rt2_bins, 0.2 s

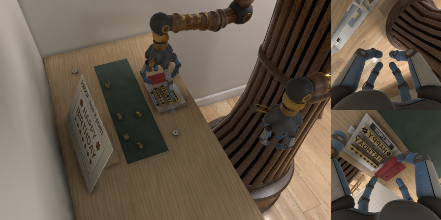R 438 -232 891, 0 0 -100, -6 -100 0, 172, tips 0 -129 166, 54 0 179, 0 63 179, -54 0 179. L 177 240 874, 0 0 -100, -1 -100 0, 34, tips 0 27 179, 27 0 179, 0 -27 178, -27 0 179. Base. Camera 826 638 1844, -27 -57 -78, -91 42 0

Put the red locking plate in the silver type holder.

0 128 127 126 128 128 128 30 128 128 128 128 128 128 128 128 128 128 128 128 128 128 128 128 128 128 210 128 128 128 128 128 128 128 128 128 128 128 128 128 128 128
